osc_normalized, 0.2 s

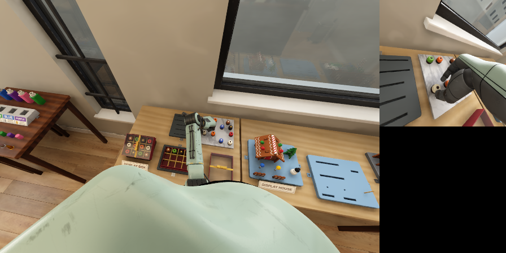R 544 352 67, 0 0 -100, 98 -19 0, 17, tips 19 31 149, 20 82 151, 8 52 90, -14 48 80. Base. Head 44 56. Camera 81 50 915, 40 39 -83, 69 -72 0

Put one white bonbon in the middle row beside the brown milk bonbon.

[-0.002, 0.005, -0.063, 0.000, 0.000, 0.000, 0.69, 0.000, 0.000, 0.000, 0.000, 0.000, 0.000, 0.000, 0.000, 0.000, 0.000, 0.000, 0.000, 0.000, 0.000, 0.000, 0.000, 0.000]
